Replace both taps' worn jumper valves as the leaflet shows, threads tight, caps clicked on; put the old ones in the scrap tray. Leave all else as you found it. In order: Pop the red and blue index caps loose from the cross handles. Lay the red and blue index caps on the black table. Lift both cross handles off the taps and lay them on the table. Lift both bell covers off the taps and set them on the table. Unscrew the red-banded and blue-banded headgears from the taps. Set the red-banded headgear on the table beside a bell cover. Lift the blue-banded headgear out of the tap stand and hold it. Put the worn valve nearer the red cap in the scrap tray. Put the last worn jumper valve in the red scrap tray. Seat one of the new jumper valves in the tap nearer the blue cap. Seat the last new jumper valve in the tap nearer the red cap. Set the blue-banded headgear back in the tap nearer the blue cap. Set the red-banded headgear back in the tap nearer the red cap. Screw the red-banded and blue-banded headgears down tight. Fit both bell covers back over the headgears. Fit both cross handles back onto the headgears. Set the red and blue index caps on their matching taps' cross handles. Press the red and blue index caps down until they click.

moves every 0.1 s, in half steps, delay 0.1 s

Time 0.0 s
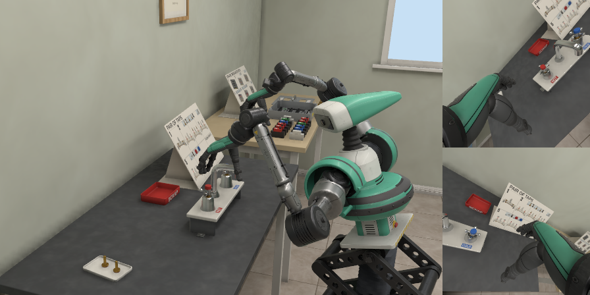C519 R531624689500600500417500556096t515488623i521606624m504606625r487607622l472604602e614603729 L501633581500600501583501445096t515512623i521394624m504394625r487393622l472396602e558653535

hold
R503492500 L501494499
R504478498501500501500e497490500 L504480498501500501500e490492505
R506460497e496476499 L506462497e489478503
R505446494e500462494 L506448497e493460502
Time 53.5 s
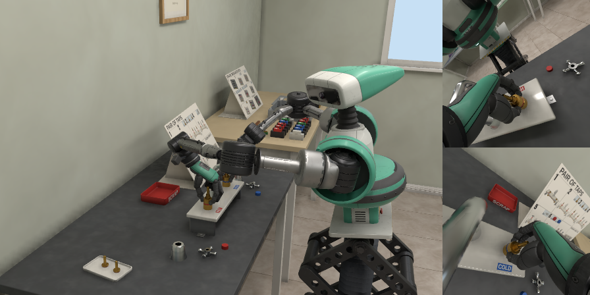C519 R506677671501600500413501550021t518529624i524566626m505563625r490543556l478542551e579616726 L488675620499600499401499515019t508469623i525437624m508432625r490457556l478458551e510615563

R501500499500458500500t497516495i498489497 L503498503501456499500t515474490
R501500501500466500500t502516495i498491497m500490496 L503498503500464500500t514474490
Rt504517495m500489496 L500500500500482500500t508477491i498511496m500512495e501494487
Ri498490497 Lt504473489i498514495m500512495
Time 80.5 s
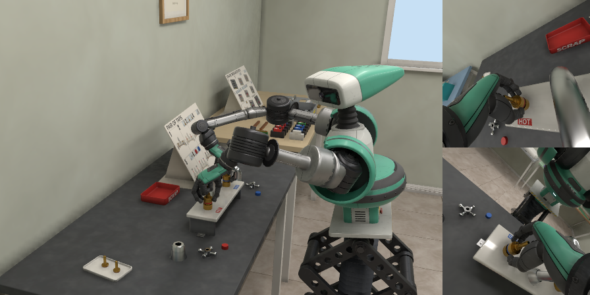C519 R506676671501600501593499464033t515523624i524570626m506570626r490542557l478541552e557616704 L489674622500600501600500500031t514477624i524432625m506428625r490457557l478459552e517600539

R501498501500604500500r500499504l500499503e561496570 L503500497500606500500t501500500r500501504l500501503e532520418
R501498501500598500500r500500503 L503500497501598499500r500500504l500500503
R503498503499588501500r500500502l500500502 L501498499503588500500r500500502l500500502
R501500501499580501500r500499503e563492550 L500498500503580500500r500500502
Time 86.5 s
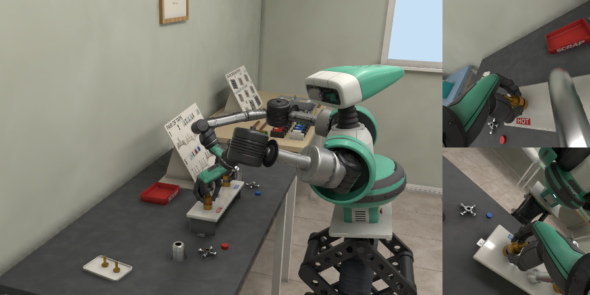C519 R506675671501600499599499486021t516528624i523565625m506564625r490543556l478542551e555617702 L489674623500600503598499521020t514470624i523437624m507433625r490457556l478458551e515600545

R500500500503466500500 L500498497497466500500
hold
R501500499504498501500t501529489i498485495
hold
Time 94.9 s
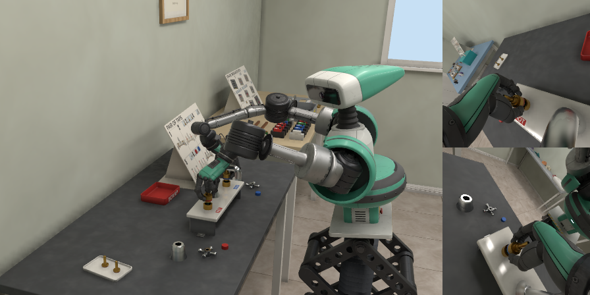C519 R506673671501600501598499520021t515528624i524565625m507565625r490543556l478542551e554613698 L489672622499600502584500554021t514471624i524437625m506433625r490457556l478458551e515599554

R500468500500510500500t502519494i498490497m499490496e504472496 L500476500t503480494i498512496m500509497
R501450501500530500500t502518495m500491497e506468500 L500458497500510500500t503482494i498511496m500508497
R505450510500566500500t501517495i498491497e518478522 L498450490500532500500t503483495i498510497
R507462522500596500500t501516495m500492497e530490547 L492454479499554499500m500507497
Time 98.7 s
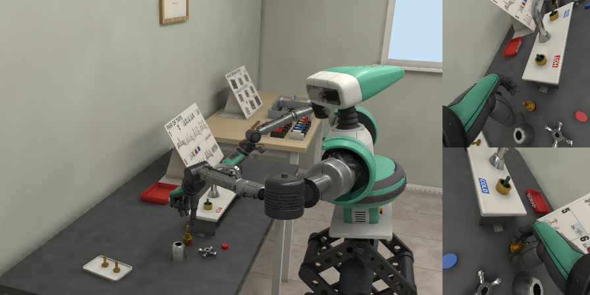C519 R512698704501600500411501455022t515528624i524565625m506564625r490543556l478542551e608618737 L474676591500600501546501411047t514484624i524422626m506422625r490460565l478460558e536617504

Lt500503501i499497501m500504499
Lt500510502i497488502m499519489
Lt500520501i494479500m499528474
Lt501523498i494478497m500527458l500501500
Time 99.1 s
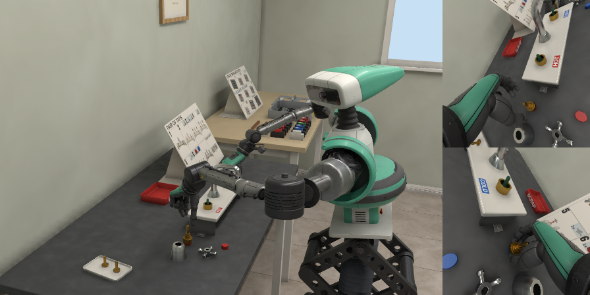C519 R512698704501600500411501455022t515528624i524565625m506564625r490543556l478542551e608618737 L474676591500600501546501411052t514491626i522413627m505436618r490460566l479460559e536617504

Lt501517497i495486496m502515464l500501501
Lm501505482
Lm500502493
Lm500500496
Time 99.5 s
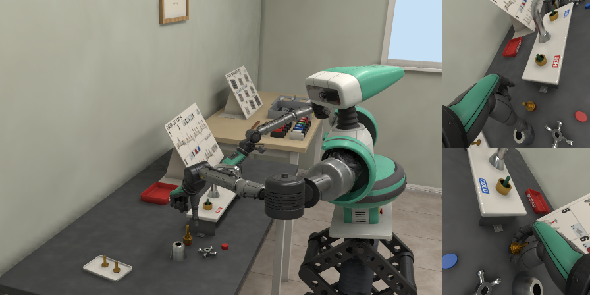C519 R512698704501600500411501455022t515528624i524565625m506564625r490543556l478542551e608618737 L474676591500600501546501411069t515512623i516398625m506457578r490460566l478461560e536617504

L500498503t500498500i500502500
L502486507t500493501i500507500
L505470513500498500500t500488501i500510500e497486503
L514462526t500485501e493482507
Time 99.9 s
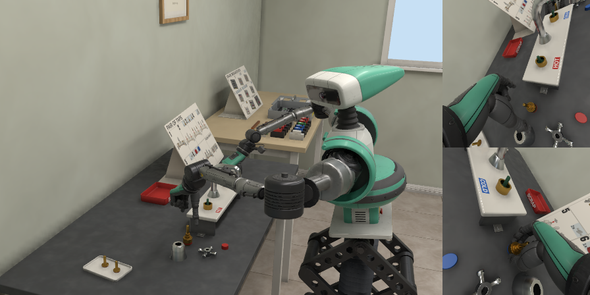C519 R512698704501600500411501455022t515528624i524565625m506564625r490543556l478542551e608618737 L474674592500600501546501411061t515507624i516405626m506457574r490460566l478461560e536617504

L521462542500496500500t499487500i499509499e489480515
L525466553t499488500i499511500e485480516
L528468558500496500500t500488500i500512500e481476523
L529474560t500489500i500512500
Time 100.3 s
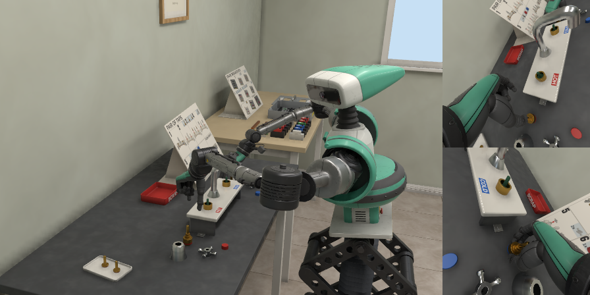C519 R512698704501600500411501455022t515528624i524565625m506564625r490543556l478542551e608618737 L478667599500600501548501412041t515492624i515416625m506457574r490460566l478461560e534612507

L531480558500496500500t500490500i500512500
L531490561500496500500t500491500i500505500
L529500560500496500500t500492500i500506500
L525518550500496500500t501499499i501506499l501500499
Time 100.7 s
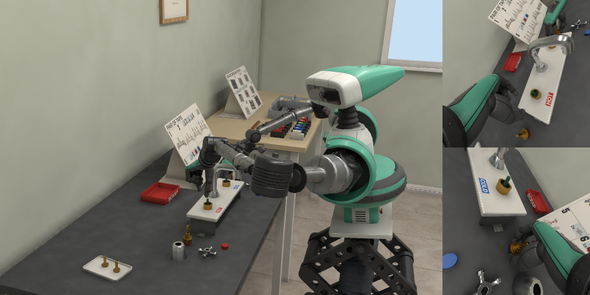C519 R512698704501600500411501455022t515528624i524565625m506564625r490543556l478542551e608618737 L485662612500600501551501414021t515479624i515429626m506457574r490460566l478461560e529608513

L518534536t501500500i500502500l501500500e481492529
L511542521500498500500t500499500i500502500
L505542510500498500500t500491498i500507498m500500498r500499498l500500499
L503538503t500497500i499500500m500499500r500499500l499500500
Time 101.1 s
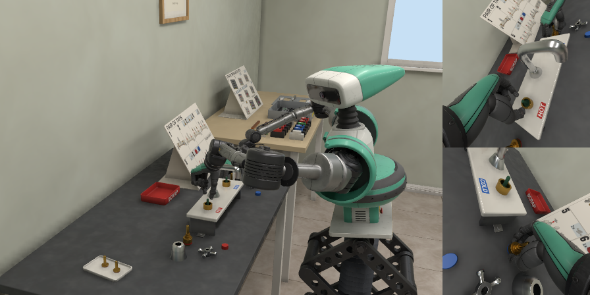C519 R512698704501600500411501455022t515528624i524565625m506564625r490543556l478542551e608618737 L489670621500600500553500415015t515475624i515433625m506457574r490460566l479461560e525606519

L500528500i500498500m500500501r500500501l500500501
L500516500l500500501
L500508500
Rt500515496m501495499
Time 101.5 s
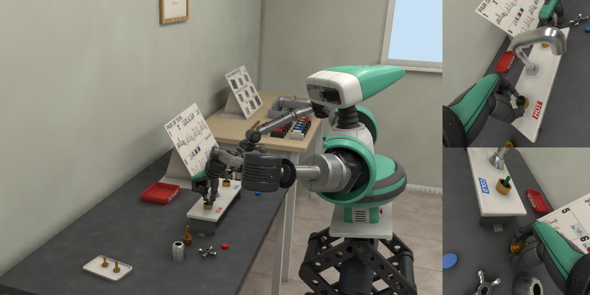C519 R512698704501600500411501455022t515528624i524565625m506564625r490543556l478542551e608618737 L489675621500600501553500415013t515473624i516433625m506457575r490460566l478461560e523608520

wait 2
L500500500t500495500i500503500
L501502501
Lt500495500
Lt500496500i500503500
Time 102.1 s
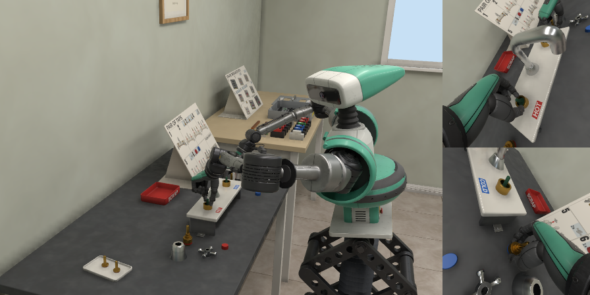C519 R512698704501600500411501455022t515528624i524565625m507565625r490543556l478542551e608618737 L489675621500600501553500415009t515470624i516435625m506457575r490460566l478461560e523608520

Lt500496500i500498500
Lt500496500
Lt499496500i499498500
Lt499496500
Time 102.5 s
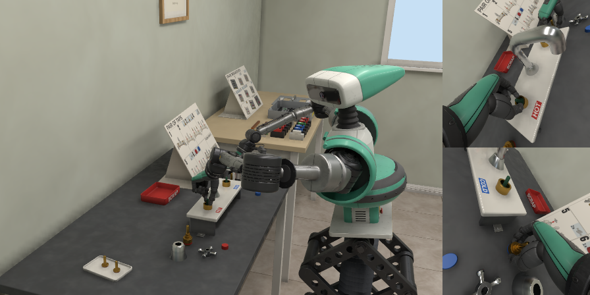C519 R512698704501600500410501455022t515528624i524565625m507565625r490543556l478542551e608618737 L490675621500600501553500415004t515464624i516434625m506457575r490460566l478461560e523608520

Lt500499500i500499500
Lt501496498i501504499m500500499r500500499l501500499
Lt501495498i501505499m500500497r500500497l501500497
hold
Lm500500497r500500497l500500497
L499500501m500500497r500500497l500500497
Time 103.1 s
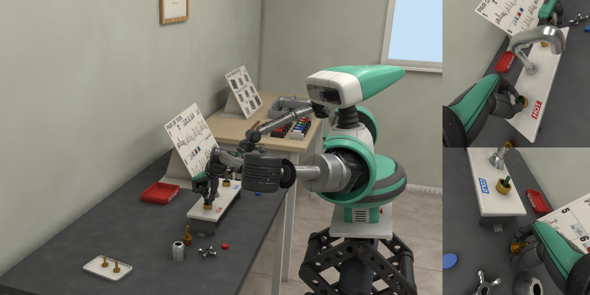C519 R512698704501600500410501455022t515528624i524565625m507565625r490543556l478542551e608618737 L490675621500600501553500415002t515464624i516436625m506457572r490460564l479461558e523608520

Lm500500497r500500497
L499498501m500500497r500499498l500499498
L500484500
L500470500m500499498r500499499l500499499
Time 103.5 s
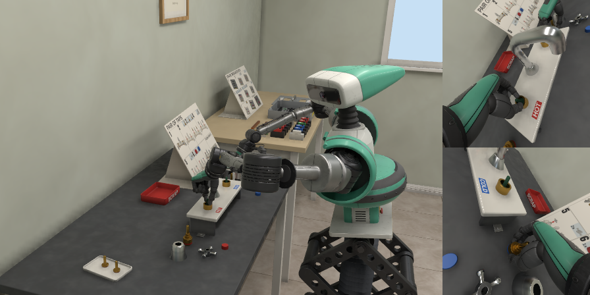C519 R512698704501600500410501455022t515528624i524565625m507565625r490543556l478542551e608618737 L489675621500600501553500415000t516462624i516438624m507456568r490460560l479460554e523608520

L499460501503498500500i500501500r500499499
L495456509504496501500m500500499e506480500
L477454531507496504500
L457458555510494507500t499501501i499500501m500501508r500501507l501501506
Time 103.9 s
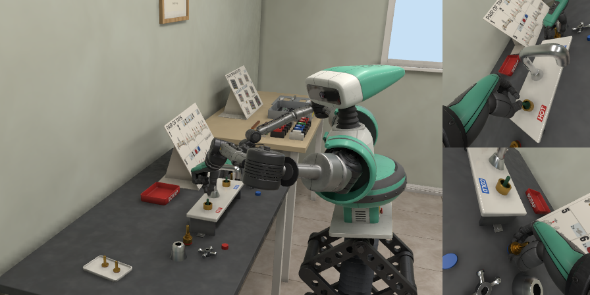C519 R512698704501600500410501455022t515528624i524565625m507565625r490543556l478542551e608618737 L488666622499600503555503416000t516459623i516439624m507456566r490458559l478460554e525606519

L441478573513492509500i499501501
L432500585513492509500t499500502i500502501
L430514588512492508500t500498501i501504500l500500501e464504583
L435522582510494510500t500497500i501505500e469508580
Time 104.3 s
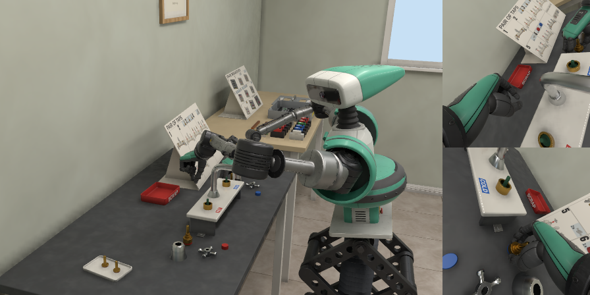C519 R512698704501600500411501455022t515528624i524565625m507565625r490543556l478542551e608618737 L475663639494599511559513420000t515460625i516440626m507457574r490460566l479461560e518604532

L462516550507496507500i500505500
L488506516i500505500
Li501506500
Lt500497499i501504499m500500499r500500499
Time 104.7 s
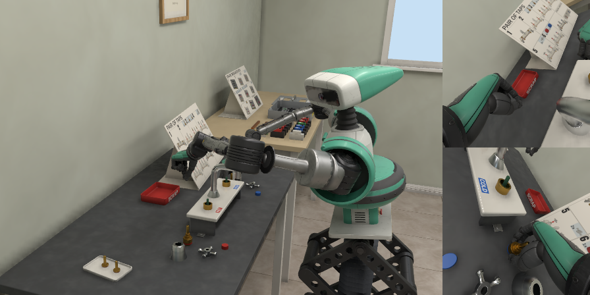C519 R512698704501600500411501455022t515528624i524565625m507565625r490543556l478542551e608619737 L468665648490598515560518422000t515458624i516445626m507457574r490460566l479461560e514605543

Lt501494498i501505498m500500497r500500497l500500498
R500500500500500500500 L499500501l500500497
Rt502515496 Lm500500497r500500497
Lt500495499m500500497r500500497l500499498
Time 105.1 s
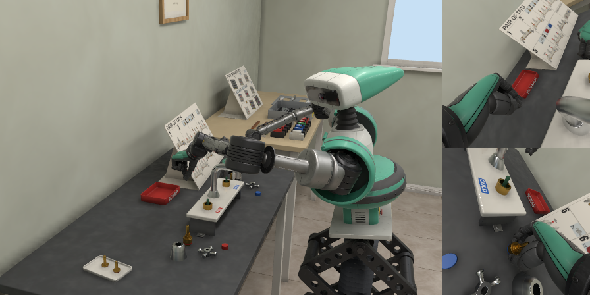C519 R512698704501600500410501456022t514528624i524565625m507565625r490543556l478542551e608619737 L468665648490598515560518422000t515457624i517446626m507457572r490460564l479461558e514605543

Ll500499498
Lm500500498r499499498
L501498499
L508480491497502497500t500500499i500501499m499500500r500500501l500500501
L515456481494504495500t500509500i499494500m500500503r500500502l501501502
L532460456491504495500t500516500i499488500m500500505r500499503l501501504
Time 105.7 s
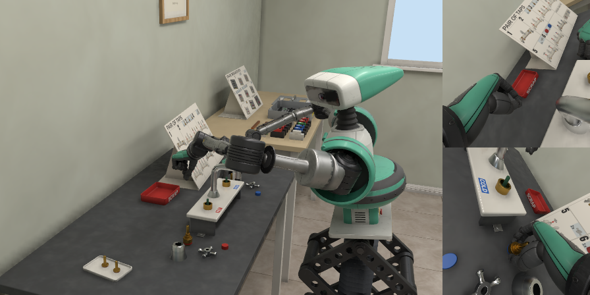C519 R512698704501600500410501455022t515528624i524565625m507565625r490543556l478542551e608619737 L469663647491598515560517422000t515457625i516446626m506456569r490459561l478460555e515605542

L553482431490506493500t500515500i499487500m500500505r500499503l501501503
R500500500 L563504417491506492500m500500502r500500502l500500502e532498424
L566524417491506492500m500500501l500500501e535506424
L558548428488506492500r500501501
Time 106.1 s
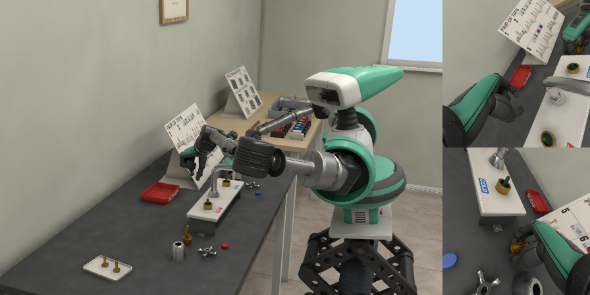C519 R512698704501600500411501455022t515528624i524565625m507565625r490543556l478542551e608619737 L479659634495599509557510419013t515473624i516433625m506457574r490458564l479461559e520603529

L546566442488506492500
L528568464490506493500r500501501
L511556485
L503536500
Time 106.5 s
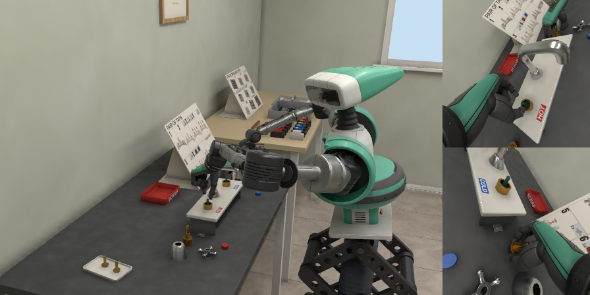C519 R512698704501600500410501455022t515528624i524565625m507565625r490543556l478542551e608619737 L489671621500600502554502416015t515474624i515432625m506457574r490460566l479461559e524608519

L501514501
L500502500
hold
hold
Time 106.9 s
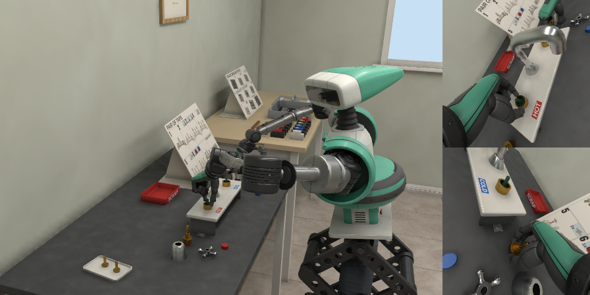C519 R512698704501600500410501455022t515528624i524565625m507565625r490543556l478542551e608619737 L489675621500600501554501416015t515474624i515432625m506457574r490460566l479461560e524609520

Lt500499500
Lt500495500i499504500
hold
Lt500496500i500504500
Lt500496500i501504500
Li501504500
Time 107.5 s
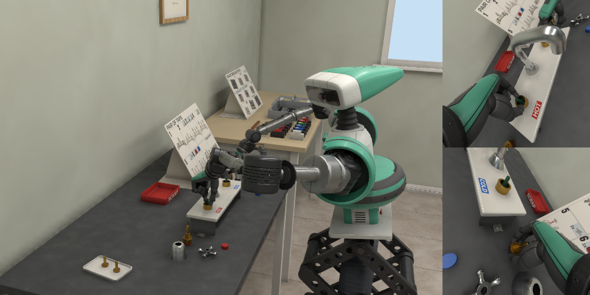C519 R512698704501600500410501455022t515528624i524565625m507565625r490543556l478542551e608619737 L489675621501600501554501416008t515470624i515435625m506457574r490460566l479461560e523609520

Lt500496500i500499500
Lt500496500i500499500
Lt500496500
Lt500496500
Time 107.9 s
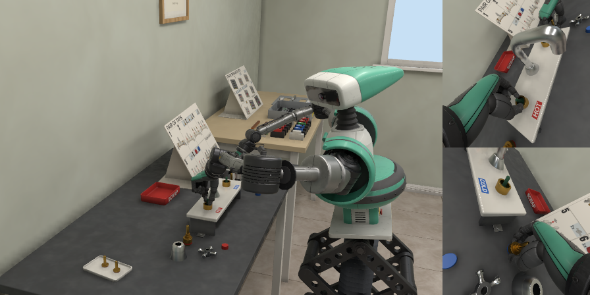C519 R512698704501600500410501455022t515528624i524565625m507565625r490543556l478542551e608619737 L489675621500600501554501416004t515465624i515436626m506456574r490460566l479461560e523609520

Lt500496500
Lt500497499i500504499
Lt500495498i500508498m500500497r500500497l500500498
Rt502515496m499493498
Li501507498m500500497r500500497l501500497
Lm500500497r500500497
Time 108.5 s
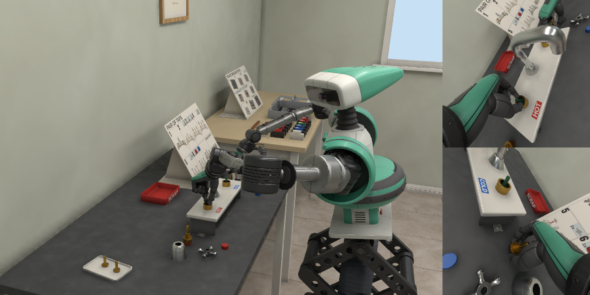C519 R512698704501600500410501455022t515528624i524565625m506565625r490543556l478542551e608619737 L489675621501600501554501416003t515464625i515436626m507456572r490460564l479461558e523609520

Lm500500497l501499498
Lm500500497r500499498l500499498
L500498500
L500496500m500500498r500499498l500499498
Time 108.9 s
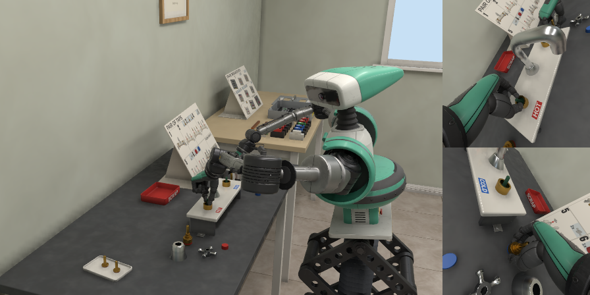C519 R512698704501600500410501455022t515528624i524565625m506564625r490543556l478542551e608619737 L489675621501600501554501416003t515464625i515436626m507456569r490460561l479460555e523609520

hold
hold
Lt500498500i500502500
Lt500499500i500501500l500500501
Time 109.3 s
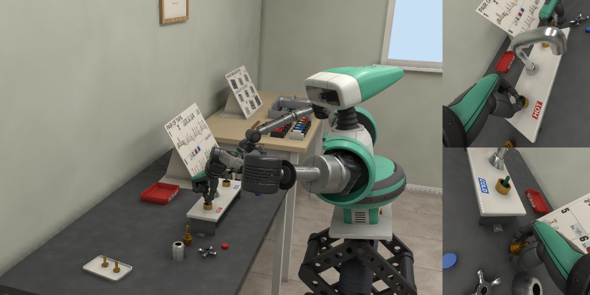C519 R512698704501600500410501455022t515528624i524565625m506564625r490543556l478542551e608619737 L489675621501600501554501416000t515461624i516440624m507456567r490459559l479459553e524609520

Li500502500m500500501r500500501
Lt500498499l500501501
Li500503499
Lt501497499
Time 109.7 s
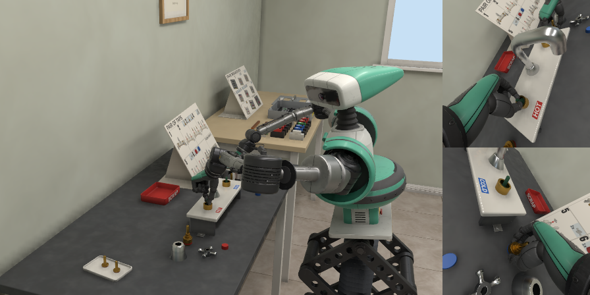C519 R512698704501600500410501455022t515528624i524565625m506564625r490543556l478542551e608619737 L489675621501600501554501416000t515461624i516440625m507456567r490459560l478460554e524609520

L500498500
L500486500
L500472500e506486497
Rt500515496 L501460501e506482500
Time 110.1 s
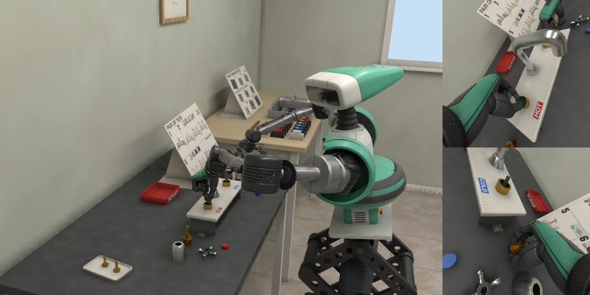C519 R512698704501600500410501455022t515528624i524565625m506564625r490543556l478542551e608619737 L489673621500600501554501416000t515461624i516441625m507456567r490459560l478460555e524609520

L497454506503498500500e506482500
L480454525507496504500
L459458550510494507500
L443474570512492508500
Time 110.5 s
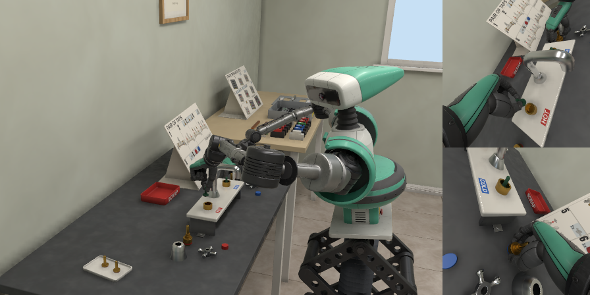C519 R512698704501600500410501455022t515528624i524565625m506564626r490543556l478542551e608619737 L486664625498600505555505417000t515461624i516441625m507456567r490459560l478460555e524605520

L435496582513492509500
L433512588513492509500e463504581
L433522588512494508500e465508585
L434528586512494508500e472516586
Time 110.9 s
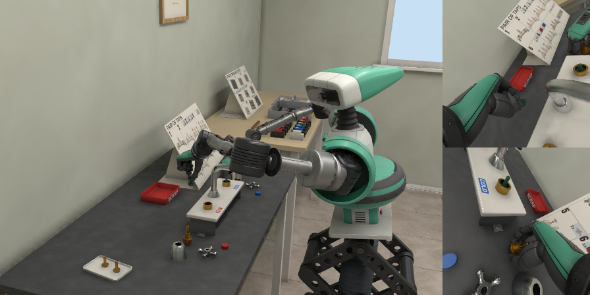C519 R512698704501600500410501455022t515528624i524565625m506564626r490543556l478542551e608619737 L472663643493599513559515421000t515461624i516441625m507456567r490459560l478460555e517604535

L432530585510492510500t500497499i500503499
L432534585512492511500t500496499i501504499
L435536585512494511500m500500499
L437540583512494511500r499499499l500499499
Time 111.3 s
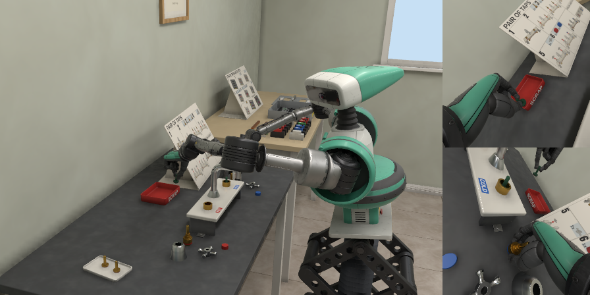C519 R512698704501600500410501455022t515528624i524565625m506564626r490543556l478542551e608619737 L458670661487597520562524425000t515460624i516441625m507456567r490459560l478460555e511610555

L437544580512492511500i500504499e502550598
L449548564510494510500
L465544544507496510500
L480530522
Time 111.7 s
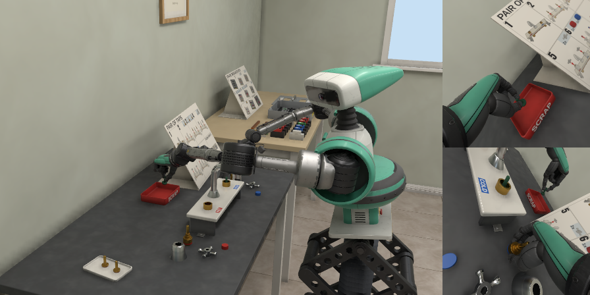C519 R512698704501600500410501455022t515528624i524565625m506564626r490543556l478542551e608619737 L447678676481595525563531429000t515460624i516441625m507456567r490458559l478459554e511620575

L492512506503498503500
Lt501497499i501503499
Lt500498499i500502499
L500502500m500500501r500500501l501501501
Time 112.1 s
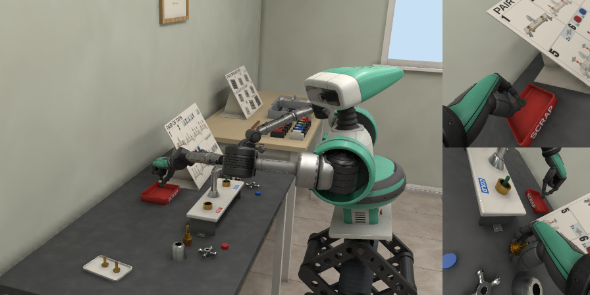C519 R512698704501600500410501455022t515528624i524565625m506564626r490543556l478542551e608619737 L444682679479594527563534431000t515461624i516441625m507456567r490458559l478459554e512624579

L507510498500512500500
L513518498500526500500i500502500
L511524497500528500500
L506534497501518501500
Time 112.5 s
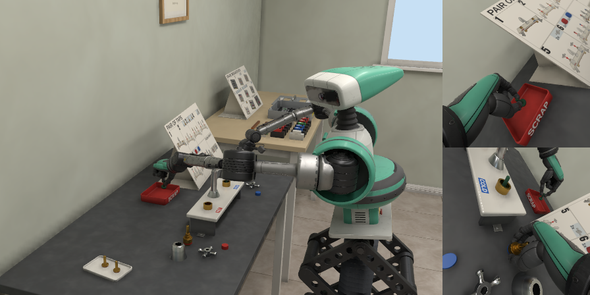C519 R512698704501600500410501455022t515528624i524565625m506564626r490543556l478542551e608619737 L446684679481594529557534425000t515461623i516440625m507456567r490458560l479460555e512627578

L503540497t501498500
L501532499
L500520500
Li501503499
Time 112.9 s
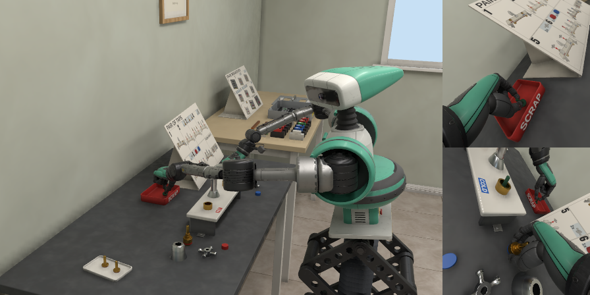C519 R512698704501600500410501455022t515528624i524565625m506564626r490543556l478542551e608619737 L446692678483594530550535421000t515461624i516440625m507456567r490458560l479460555e512634577

hold
hold
hold
L500498500t500499500i500501500
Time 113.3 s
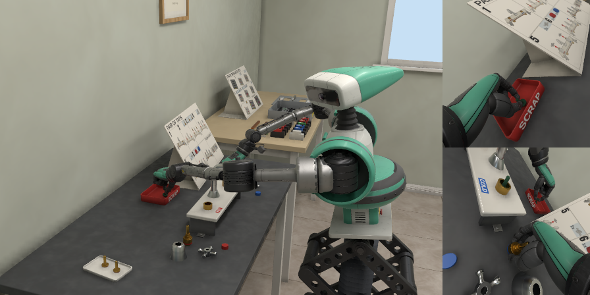C519 R512698704501600500410501455022t515528624i524565625m506564626r490543556l478542551e608619737 L446692678483594531551535421000t515461624i516441625m507456567r490458560l479460555e513635577

L500496500t500501500i500499500
L500496500t500501500i500499500
L500496500t500502500i500498500
L500492500t500503500i499497500
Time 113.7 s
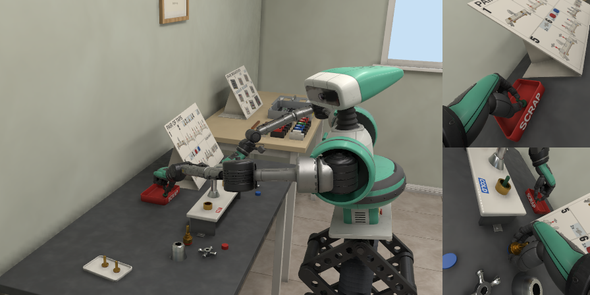C519 R512698704501600500410501455022t515528624i524565625m506564626r490543556l478542551e608619737 L446692678483594530550535421000t515462624i516440625m507456568r490458560l479460555e513635577

L500474500t500505500i499495500e497476497
L500454500499498499500t500510500i499494500m500500502r500500502l500500502
L506440500494496497500m499500505
L518436498491492495500i500498500m499500505r500500502
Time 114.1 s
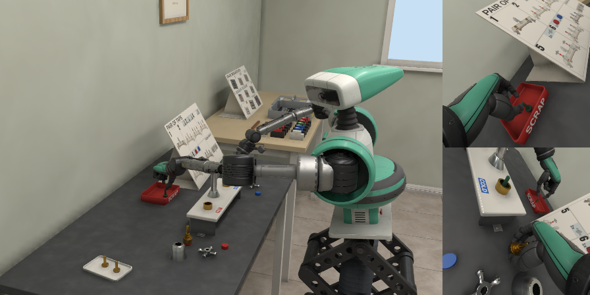C519 R512698704501600500410501455022t515528624i524565625m506564626r490543556l478542551e608619737 L446687678483594530551535421007t515468624i515435625m507456568r490458561l479460555e512630577

L548438495490488493500m500501503r500500502l500500502
L578448493488486492500t500501500m500500502r500500502
L596460488488486492500r500500502
L601470488488486489500l501500501e512430478
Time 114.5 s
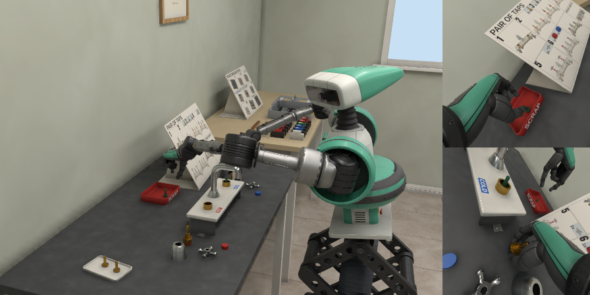C519 R512698704501600500410501455022t515528624i524565625m506564626r490543556l478542551e608619737 L456674677485596522559527424013t515473624i515432625m506457573r490458563l478460558e512614573

Rt500514496m501494497 L604474488488486489500m500500501r500501501
L606474489488488489500r500501501l500501501
L606474489488488489500l500501501e515454498
L604474490488488489500r500501501e519454506
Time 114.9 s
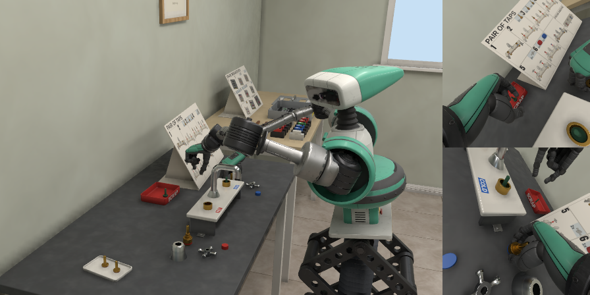C519 R512698704501600500410501455022t514528624i524565625m507565625r490543556l478542551e608619737 L481667674490599513569516429014t515473624i516432625m506457574r490459565l478461559e514601569

L604480490488486489500e519460512
L597494492490486488500e515474516
L571518494490488488500e508490518
L541540497491490489500e501508525
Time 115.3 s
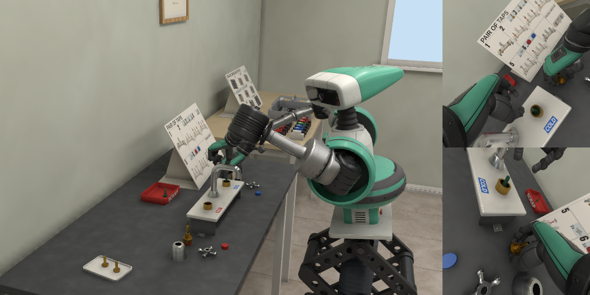C519 R512698704501600500410501455022t514528624i524565625m507565625r490543556l478542551e608619737 L502665671497600505577506436014t515473624i516432625m506457574r490460566l478461560e518593571

L517548499
L504544501497498497500
L500528500
L500510500
